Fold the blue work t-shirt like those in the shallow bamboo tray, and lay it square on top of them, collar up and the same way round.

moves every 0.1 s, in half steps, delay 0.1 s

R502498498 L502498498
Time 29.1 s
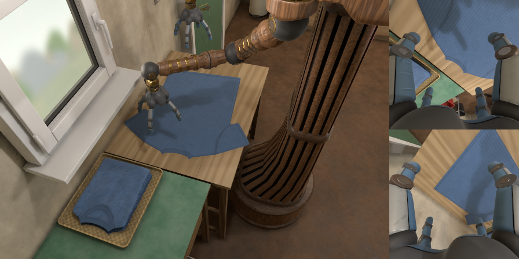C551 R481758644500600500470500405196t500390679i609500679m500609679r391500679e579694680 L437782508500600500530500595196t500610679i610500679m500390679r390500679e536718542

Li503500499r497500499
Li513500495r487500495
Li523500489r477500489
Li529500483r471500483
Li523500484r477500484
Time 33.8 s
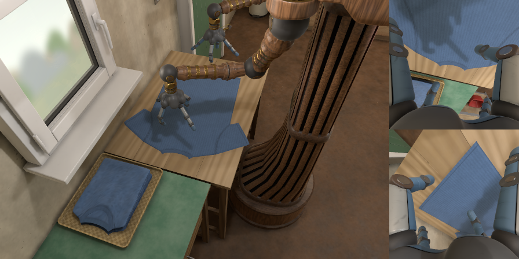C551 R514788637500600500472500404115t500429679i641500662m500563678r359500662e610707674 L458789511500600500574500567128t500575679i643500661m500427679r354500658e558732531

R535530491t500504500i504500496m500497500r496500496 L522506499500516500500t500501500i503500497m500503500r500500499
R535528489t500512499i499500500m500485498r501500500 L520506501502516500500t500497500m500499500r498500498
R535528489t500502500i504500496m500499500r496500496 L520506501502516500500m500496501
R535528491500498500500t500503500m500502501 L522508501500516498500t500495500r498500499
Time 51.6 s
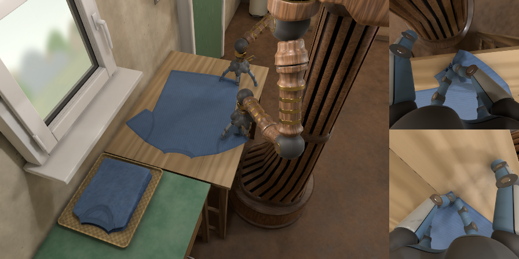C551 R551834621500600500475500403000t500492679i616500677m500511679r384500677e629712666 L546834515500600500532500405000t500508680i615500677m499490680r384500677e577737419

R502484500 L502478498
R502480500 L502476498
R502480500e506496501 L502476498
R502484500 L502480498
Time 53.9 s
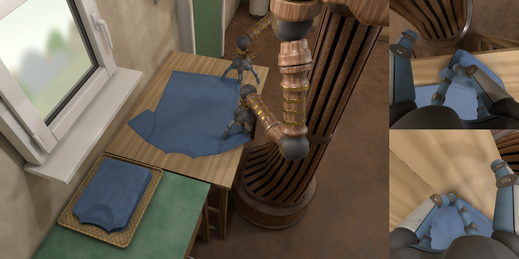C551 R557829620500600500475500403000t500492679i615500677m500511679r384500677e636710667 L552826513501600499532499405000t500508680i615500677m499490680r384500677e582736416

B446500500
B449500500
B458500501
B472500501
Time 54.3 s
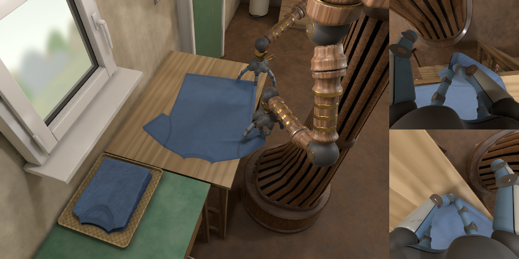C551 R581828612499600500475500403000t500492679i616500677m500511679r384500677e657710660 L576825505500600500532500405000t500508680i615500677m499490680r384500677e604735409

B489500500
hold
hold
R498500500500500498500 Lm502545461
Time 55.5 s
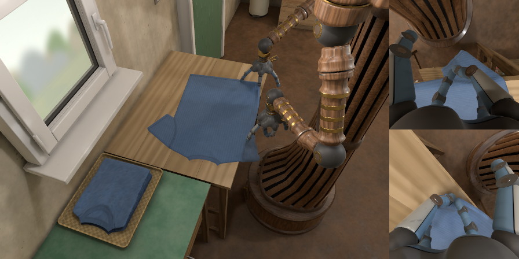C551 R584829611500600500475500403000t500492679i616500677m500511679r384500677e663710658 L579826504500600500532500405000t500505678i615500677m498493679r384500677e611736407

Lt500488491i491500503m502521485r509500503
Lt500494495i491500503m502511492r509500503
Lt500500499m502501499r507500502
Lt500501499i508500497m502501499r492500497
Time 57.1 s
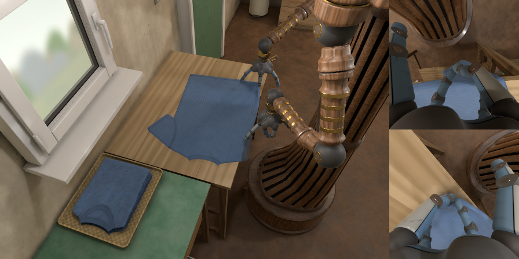C551 R584828611500600500475500403000t500492679i616500677m500511679r384500677e663710658 L580826504500600500532500405000t500509678i631500669m499492678r369500669e611736407

hold
Lt500498499
hold
hold
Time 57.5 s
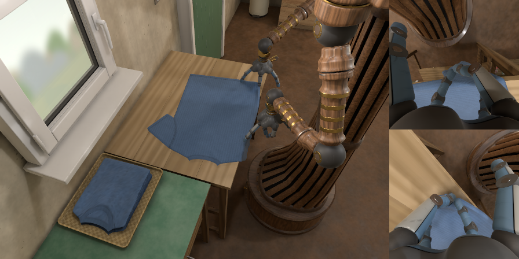C551 R584828611500600500475500403000t500492679i616500677m500511679r384500677e663710658 L580826504500600500532500405000t500509678i631500669m499492678r369500669e611736407

Lm501503498
hold
hold
Lm501503499
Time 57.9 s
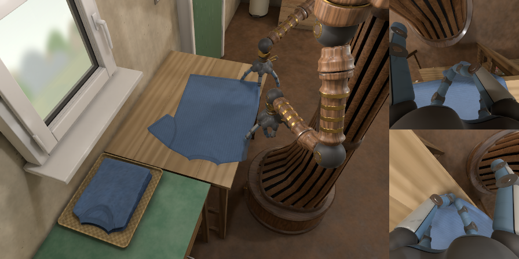C551 R584828611500600500475500403000t500492679i616500677m500511679r384500677e663710658 L580826504500600500532500405000t500509678i631500669m499492678r369500669e611736407

hold
Lt500499500m501502500
Lt500512505i496500502m501484506r504500502
Lt500544511i489500506m501449512r511500506
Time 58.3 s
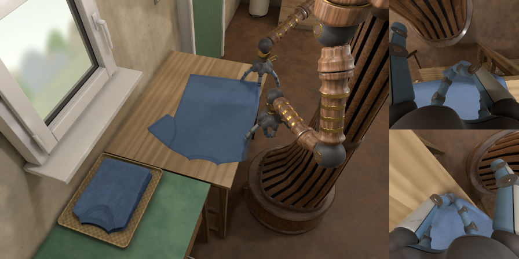C551 R584828611500600500475500403000t500492679i616500677m500511679r384500677e663710658 L580826504500600500532500405000t500510678i631500669m499492678r369500669e611736407

Lt500578507i483500508m501422508r517500508
Lt500584497i483500508m500416497r517500508
Lt500556492i488500505m500443492r512500505
Lt500526493m500471492
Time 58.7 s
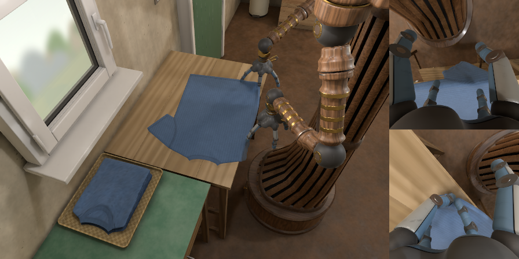C551 R584828611500600500475500403000t500492679i616500677m500511679r384500677e663710658 L580826504500600500532500405162t500593685i614500677m500412687r386500677e611736407

Lt500512496m500485494
Lt500507497m500493496
hold
Lt500501499
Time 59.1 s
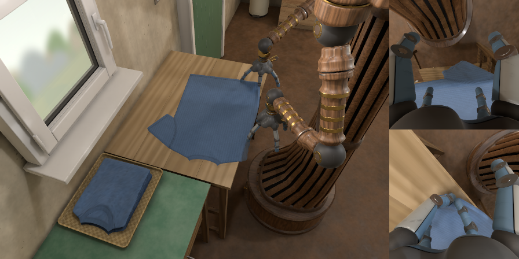C551 R584828611500600500475500403000t500492679i616500677m500511679r384500677e663710658 L580826504500600500532500405196t500612679i610500679m500391680r390500679e611736407

L502498498t500498500
Re503504504 Le500508498
R502496498e503510506 Le502514498
Re505514507 Le501520496
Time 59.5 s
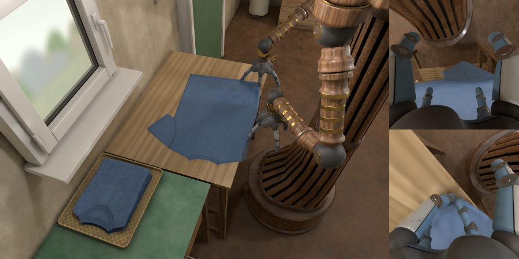C551 R584829611500600500475500403000t500492679i616500677m500511679r384500677e663710658 L580826504500600500532500405196t500610679i610500679m500390679r390500679e611736407

Re505516507 Le499524496
Re505520509 Le499530496
Re506522511 Le502534498
Re506524511 Le502538498
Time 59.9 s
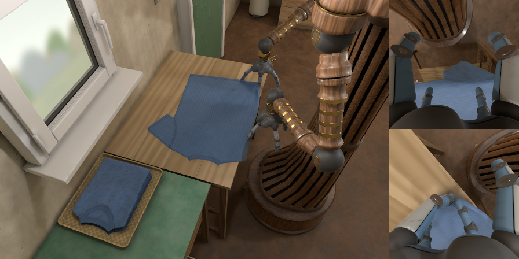C551 R584828611500600500475500403000t500492679i616500677m500511679r384500677e665714659 L580826504500600500532500405196t500610679i610500679m500390679r390500679e611741406

Re506524511 Le500540498
Re504524512 Le500540498
Re504526512 Le500540500
Re505526509 Le500542500
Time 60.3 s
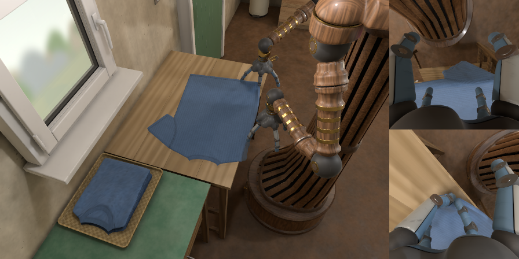C551 R584828611500600500475500403000t500492679i616500677m500511679r384500677e666719662 L580826504500600500532500405196t500610679i610500679m500390679r390500679e611750405

Re503524510 Le500540502
Re503522508 Le500534502
R502500498e503520506 Le498530502
Re501516504 Le498524502
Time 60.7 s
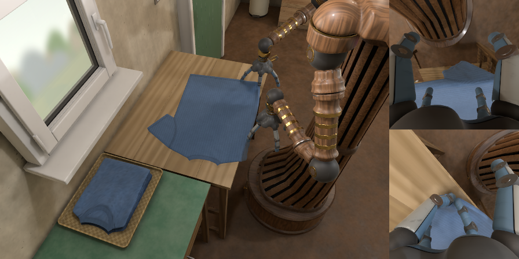C551 R584828611500600500475500403000t500492679i616500677m500511679r384500677e667724664 L580825504500600500532500405196t500610679i610500679m500390679r390500679e611758405

Re501512504 L502502498e500518502
R500500500 Le500512502
hold
R502500498
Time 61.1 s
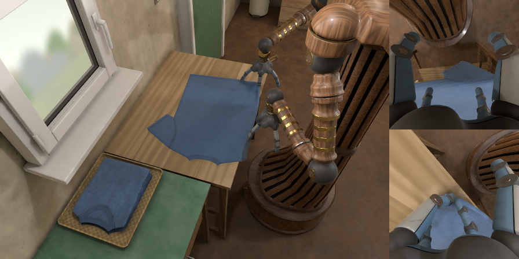C551 R584828611500600500475500403000t500492679i616500677m500511679r384500677e667727665 L580826504500600500532500405196t500610679i610500679m500390679r390500679e611762405

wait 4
Lt500498500i498500500m500501500r502500500
L501502496502500500500t500493502i490500503m500510503r510500503
L503506491504498499500t500498500i498500500m500502500r502500500
L504510489506498499500t500496500i496500500m500504500r504500500
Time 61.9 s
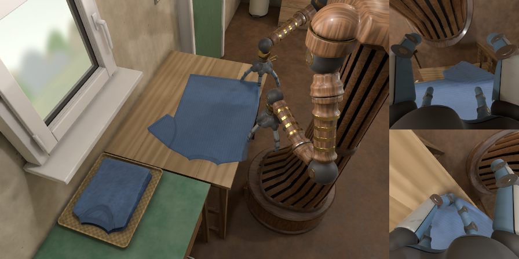C551 R584829611500600500475500403000t500492679i616500677m500511679r384500677e667727665 L580826504500600500532500405192t500606680i605500680m500394680r395500680e611762405

L506512487506498499500i498500499
L506514485508498499500t500497499i497500499m500503499r503500499
L506516483510498499500t500497499i496500499m500503499r503500499
L505518481512498498500t500497500i496500500m500503500r504500500
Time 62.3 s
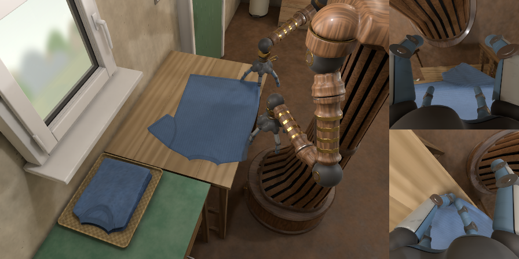C551 R584829611500600500475500403000t500492679i616500677m500511679r384500677e667727665 L581829501501600505534505406186t500603679i602500679m500397679r398500679e614759400

L505522479512496498500t500496500i495500500m500504500r504500500
L505522477514496496500t500494500i495500500m500505500r505500500
L507524477516496496500t500494500i495500500
L504526475516496498500t500496500i495500500m500506500r504500500
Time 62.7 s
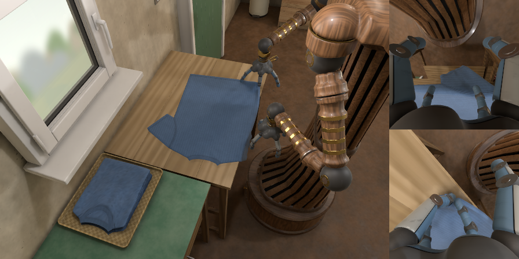C551 R584828611500600500475500403000t500492679i616500677m500511679r384500677e667727665 L582834498504599515536512408175t500597679i596500679m500403679r403500679e618753393

L502528475516496498500t500493500i495500500r504500500
L502528475518494497500t500497500i495500500m500506500r504500500
L502528475518494495500t500493500i495500500r505500500e511464464
L502528475518494495500t500497500i495500500m500504500r507500500e503466467
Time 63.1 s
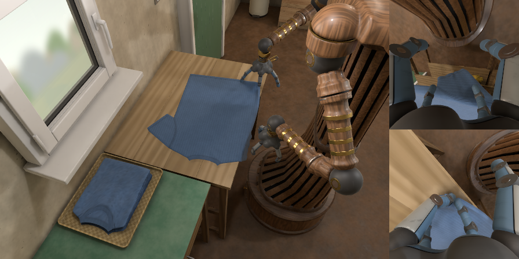C551 R584828611500600500475500403000t500492679i616500677m500511679r384500677e667727665 L582840493505596527540522411163t500591679i590500679m500409679r408500679e622746385

L498530476520494497500t500493500i495500500m500504500r505500500
L498530476522494497500t500498500i495500500m500507500r505500500
L496530474519494495500t500494500i495500500m500505500r505500500
L494530475519494495500t500498500i495500500m500506500r505500500
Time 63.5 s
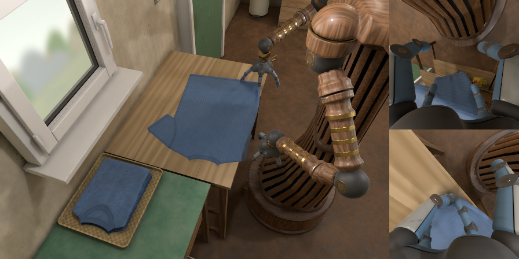C551 R584828611500600500475500403000t500492679i616500677m500511679r384500677e667727665 L582846489507591540545533417151t500585679i585500679m500414679r414500679e623739379

L495530479521494495500t500493500i495500500m500505500r505500500
L493528477522494497500t500492500i495500500r505500500
L489528479522494497500i495500500m500505500r505500500
L489526481521494495500t500493500i495500500m500505500r505500500
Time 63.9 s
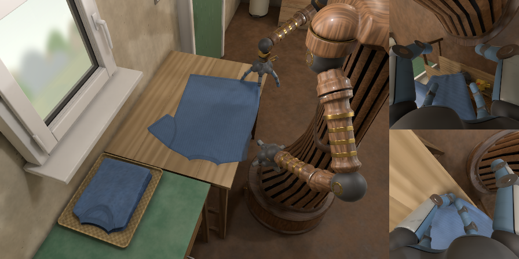C551 R584828611500600500475500403000t500492679i616500677m500511679r384500677e667727665 L580853485508584554550544425138t500577679i579500679m500420679r420500679e616733373

L488522486519494495500i495500500m500505500r505500500
L490520487516496496500t500502500i495500500m500505500r505500500e424486489
L490518487514496498500t500498500i495500500m500505500r505500500e449494495
L488518488514496498500t500496500i495500500m500505500r505500500e488506504
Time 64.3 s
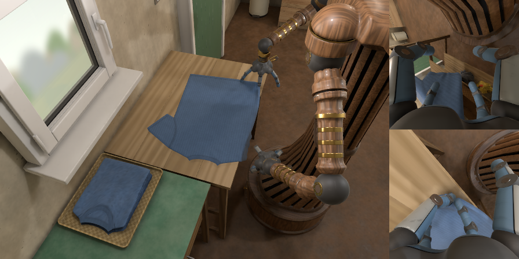C551 R584828611500600500475500403000t500492679i616500677m500511679r384500677e667727665 L577857482508575565554551434129t500574679i573500679m500425679r426500679e600730369

L488518490516494496500t500496500i496500500m500505500r505500500e539522514
L487516492518494495500t500495500i495500500m500505500r505500500e573534528
L483518492518494497500t500496500i496500500m500505500r505500500
L479518493520494497500t500495500i495500500m500505500r505500500
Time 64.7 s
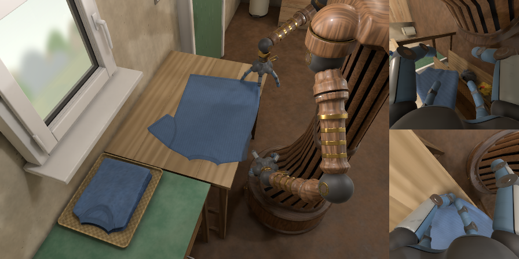C551 R584828611500600500475500403000t500492679i616500677m500511679r384500677e667727665 L574861480507567574559557443118t500568679i568500679m500431679r431500679e606734372

L477518493520494497500t500495500i495500500m500505500r505500500
L475518494519494495500t500495500i495500500m500505500r505500500
L475518494518494495500t500495500i495500500m500505500r505500500
L475516496518496497500t500495500i495500500m500505500r505500500
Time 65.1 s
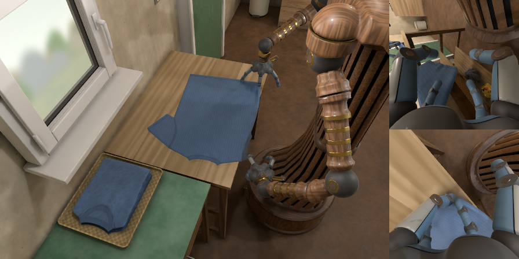C551 R584828611500600500475500403000t500492679i616500677m500511679r384500677e667727665 L568865479506555584563563455106t500562679i563500679m500437679r437500679e617743382

L475516498518496497500t500495500i495500500m500505500r505500500
L475514498516494496500t500495500i495500500m500505500r505500500
L475512498514494496500t500496500i495500500m500505500r505500500e480528531
L477512497514496496500t500495500i495500500m500505500r505500500e476526530
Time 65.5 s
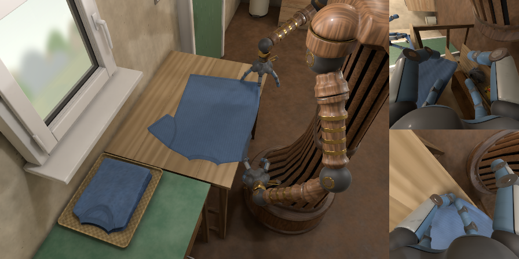C551 R584828611500600500475500403000t500492679i616500677m500511679r384500677e667727665 L562868478503543590566566466094t500556679i557500679m500442679r442500679e616752391

L478510499514496498500t500495500i495500500m500505500r505500500e476528532
L478510501512496498500t500495500i495500500m500505500r505500500
L480508501510496499500t500496500i495500500m500505500r505500500
L482506501510496499500t500495500i495500500m500505500r505500500
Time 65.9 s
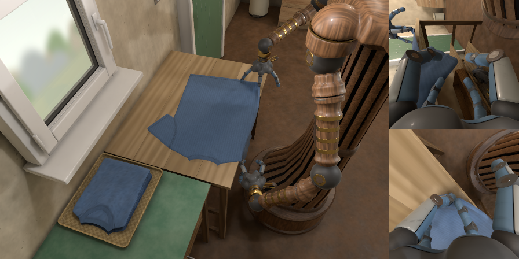C551 R584828611500600500475500403000t500492679i616500677m500511679r384500677e667727665 L557870478502534594569568474083t500550679i551500679m500448679r448500679e611757398

L484504500510498497500t500495500i495500500m500505500r505500500
L486504500508498497500t500499500i498500500m500503500r502500500
L490504501506498499500t500492497i488500496m500513496r513500496
L492502501504498499500t500499500i499500500m500501500r501500500
